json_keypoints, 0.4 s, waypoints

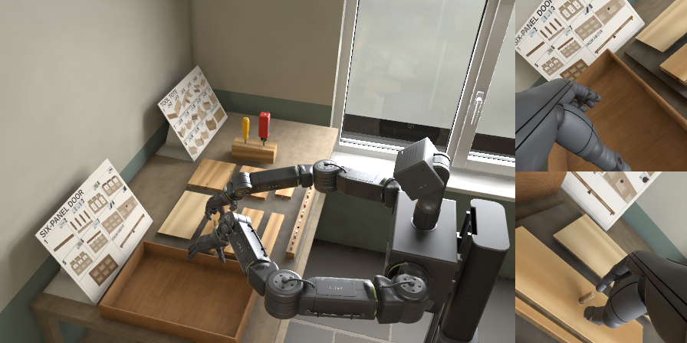R 744 -201 873, 3 0 -100, 100 1 3, 13, tips 13 21 105, 13 57 106, 5 36 62, -8 34 55, -18 32 50. L 666 66 955, 1 -1 -100, -100 -1 -1, 81, tips 12 10 103, 18 -89 104, 4 -90 106, -10 -90 103, -24 -88 86. Base. Camera 201 1147 2134, 22 -78 -58, -96 -28 2
{"right": {"points": [740.1, -200.8, 992.6, 727.5, -200.9, 872.1, 760.7, -200.7, 873.2], "thumb": [12.6, 21.1, 104.9], "index": [12.6, 57.5, 105.5], "middle": [5.2, 36.5, 62.4], "ring": [-8.1, 34.0, 55.0], "little": [-17.7, 32.3, 49.7]}, "left": {"points": [664.5, 66.9, 1074.9, 615.4, 65.3, 954.4, 715.9, 66.4, 955.4], "thumb": [12.5, 10.1, 103.3], "index": [18.0, -89.1, 104.2], "middle": [3.7, -89.6, 105.7], "ring": [-10.3, -90.2, 102.5], "little": [-23.8, -87.8, 85.8]}, "base": [0.0, 0.0, 0.000]}

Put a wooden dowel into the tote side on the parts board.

{"right": {"points": [733.2, -199.2, 1007.6, 718.4, -199.8, 887.4, 751.7, -199.6, 887.9], "thumb": [12.6, 21.3, 104.9], "index": [12.4, 57.6, 105.5], "middle": [5.1, 36.3, 62.4], "ring": [-8.1, 33.9, 55.0], "little": [-17.0, 32.4, 49.3]}, "left": {"points": [664.5, 66.9, 1074.8, 615.4, 65.4, 954.4, 716.0, 66.5, 955.3], "thumb": [12.4, 9.9, 103.7], "index": [18.1, -89.1, 104.2], "middle": [3.8, -89.8, 105.7], "little": [-23.8, -87.9, 86.0]}, "base": [0.1, -0.2, 0.000]}
